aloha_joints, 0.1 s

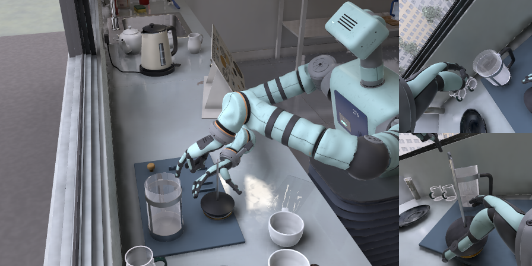R joints 71 35 -59 101 34 -52 129, 589 84 74, 12 82 -56, 99 -9 8, 81, tips 13 -25 95, 17 103 96, 4 103 97. L joints 113 61 -76 83 104 -88 76, 665 183 238, 0 0 -100, -100 -1 0, 0, tips 28 -66 79, 24 -92 102, 5 -34 54. Torso joints 151. Base. Camera 866 1032 889, -20 -83 -52, -97 25 -2
[1.966, 1.072, -1.323, 1.453, 1.810, -1.532, 1.324, 0.00, 0.028, -0.066, 0.079, 0.024, -0.092, 0.102, 0.005, -0.034, 0.054, 1.243, 0.614, -1.029, 1.771, 0.588, -0.905, 2.249, 1.00, 0.013, -0.025, 0.095, 0.017, 0.103, 0.096, 0.004, 0.103, 0.097, 0.151, 0.000, 0.000, 0.000]

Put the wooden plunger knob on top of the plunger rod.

[1.965, 1.072, -1.323, 1.453, 1.810, -1.531, 1.324, 0.00, 0.028, -0.067, 0.078, 0.024, -0.092, 0.102, 0.005, -0.033, 0.054, 1.243, 0.606, -1.029, 1.764, 0.586, -0.905, 2.249, 1.00, 0.014, -0.025, 0.095, 0.017, 0.104, 0.096, 0.004, 0.104, 0.096, 0.151, 0.000, 0.000, -0.001]
